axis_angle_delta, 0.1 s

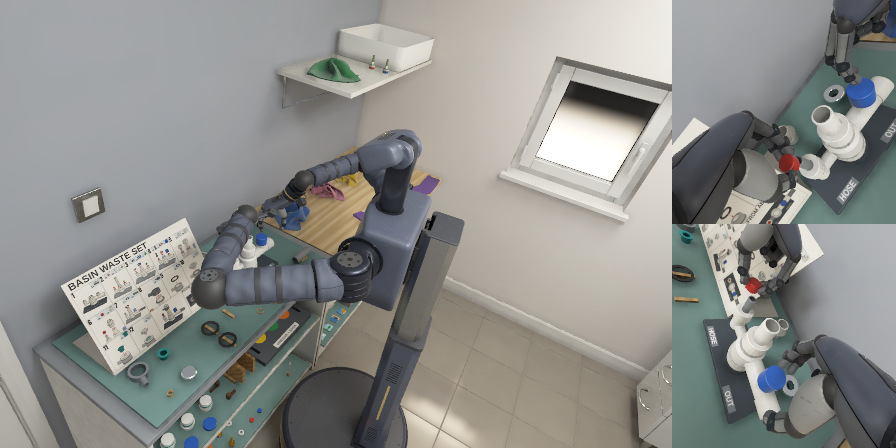R 479 -138 204, 0 0 -100, 83 56 0, 56, tips 15 11 124, 24 82 125, 6 83 125, -10 40 66, -21 39 60. L 526 34 209, 0 0 -100, -86 51 0, 16, tips 15 -32 124, 23 -63 126, 7 -63 125, -10 -43 56, -22 -42 51. Base. Camera -96 983 1131, 23 -79 -57, -92 -37 14

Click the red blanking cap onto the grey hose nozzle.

right position: 0.0 0.1 0.0; gripper: 5.6; thumb: 0.0 0.0 0.0; index: 0.0 0.0 0.0; ring: 0.0 0.0 0.0; little: 0.1 0.0 0.0
left position: 0.7 -0.7 -0.7; rotation: -0.57 -0.78 0.24 0.3; gripper: 0.1; thumb: 0.2 -1.8 -0.7; index: -0.2 1.1 -0.3; middle: -0.1 1.0 -0.4; ring: 0.0 0.0 0.0; little: 0.0 0.0 0.0
base: 0.0 0.0 0.0
